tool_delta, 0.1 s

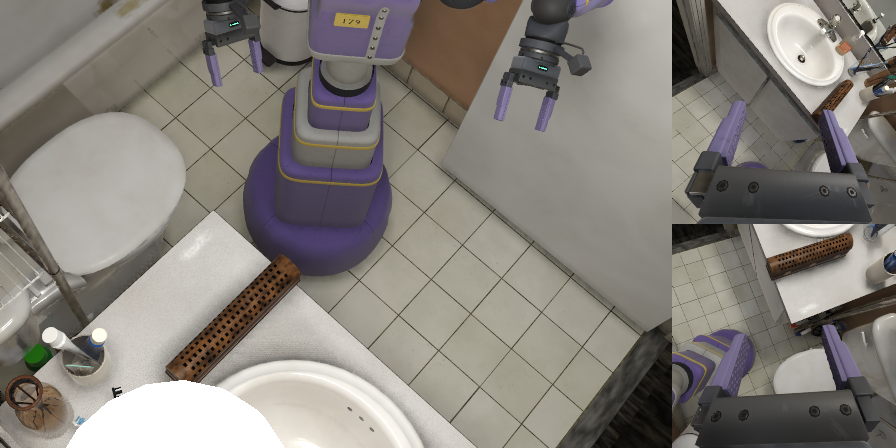R -30 1212 767, 21 74 -63, -83 -21 -52, 68. L 424 1154 676, -19 54 -82, -95 -30 2, 68. Camera 1589, 10 92 38, 99 -11 0

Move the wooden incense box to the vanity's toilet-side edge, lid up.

R503514519504510509500 L500499500500500500500
